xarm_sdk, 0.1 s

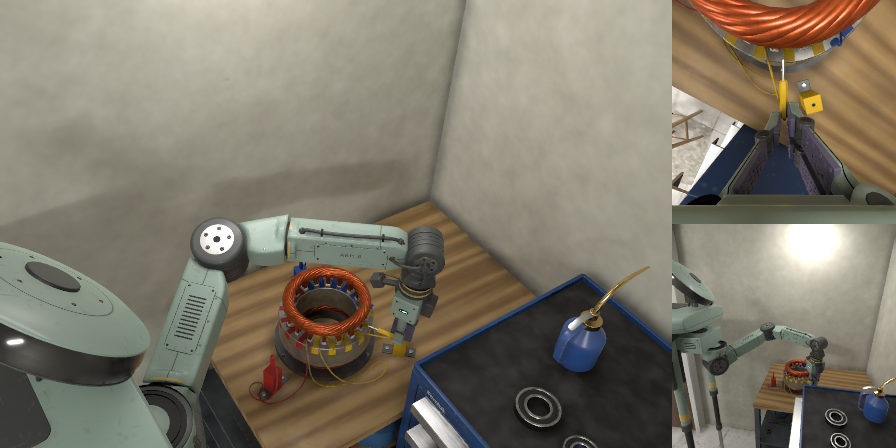R 760 38 914, -4 6 -100, 88 47 0, 8. Base. Camera 107 -551 1989, 46 58 -67, 81 -59 5
arm.set_servo_cartesian([759.9, 37.8, 914.0, -179.9, -4.2, 117.9])
arm.set_gripper_position(53)
base.move(0.0, 0.0, 0.0)

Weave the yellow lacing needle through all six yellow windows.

arm.set_servo_cartesian([768.0, 42.9, 914.5, -179.9, -4.1, 121.1])
arm.set_gripper_position(0)
